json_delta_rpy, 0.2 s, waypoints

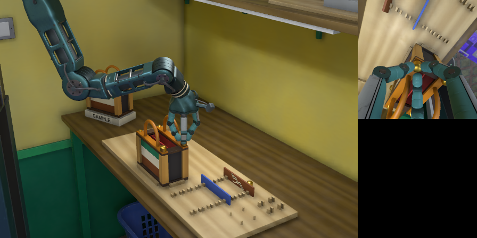R 499 -81 174, -1 0 -100, -91 -41 1, 14, tips 0 -15 153, 14 8 152, -13 7 153. Base. Camera 332 -1420 813, 10 91 -39, 99 -12 -1

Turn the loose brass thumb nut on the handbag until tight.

{"arm": {"position": {"x": 0.0, "y": -0.1, "z": 2.9}, "rotation": {"roll": 0.0, "pitch": 0.0, "yaw": 25.0}, "thumb": {"thumb_x": 0.0, "thumb_y": 0.0, "thumb_z": -0.2}, "index": {"index_x": -1.3, "index_y": -1.2, "index_z": 0.8}, "middle": {"middle_x": 0.7, "middle_y": 0.2, "middle_z": 0.2}}}
